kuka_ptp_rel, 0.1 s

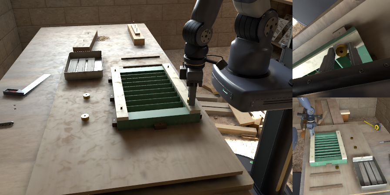R joints -23 31 126 0 23 -143, 303 105 95, -1 0 -100, 25 97 0, 32. Torso joints 519. Base. Camera 564 835 520, -13 -87 -48, -99 15 0

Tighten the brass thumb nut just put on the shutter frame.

GRIP(1.9)
